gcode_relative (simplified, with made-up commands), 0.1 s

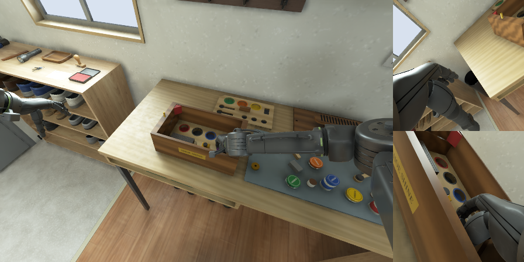R 534 -71 921, 0 0 -100, 98 21 0, 32, tips 13 18 104, 19 62 105, 5 62 105, -9 36 47, -18 35 43. L 500 480 1091, 0 0 -100, -97 26 0, 81, tips 13 10 103, 18 -89 104, 3 -90 105, -11 -90 102, -24 -88 86. Base. Head 3 49. Camera 132 6 1501, 66 3 -75, 5 -100 0

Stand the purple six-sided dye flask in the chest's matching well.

T1 G91 G1 X0.0 Y0.0 Z0.0 A0.0 B0.0 C0.0 S17.0
T1 M100 (thumb) -0.5 -8.7 2.1
T1 M100 (index) 0.8 3.4 0.4
T1 M100 (middle) 0.4 3.5 0.9
